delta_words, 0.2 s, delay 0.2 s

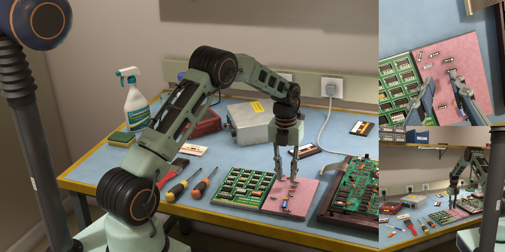R 208 930 1396, -1 100 0, 90 1 -44, 30. Base. Camera 1815, -5 46 89, 99 10 0

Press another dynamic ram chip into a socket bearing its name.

R right 22 down 10 near 5 tipright 1 B500500500
